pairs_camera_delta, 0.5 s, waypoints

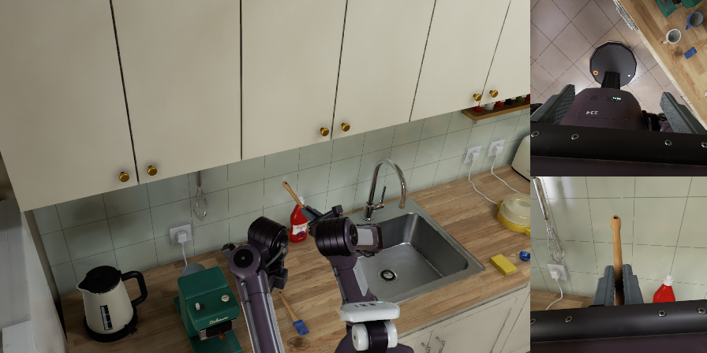R 140 116 1726, -59 -41 70, 80 -39 45, 10. L 1 291 1182, -2 81 59, 35 -54 76, 110. Camera 1489, 2 -81 -59

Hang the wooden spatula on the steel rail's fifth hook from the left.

R: position x=+1 y=-83 z=-76 rotation rx=+13.4 ry=-3.3 rz=+4.2 grip=-10 | L: position x=+0 y=-1 z=+1 rotation rx=+0.1 ry=+0.0 rz=+0.0
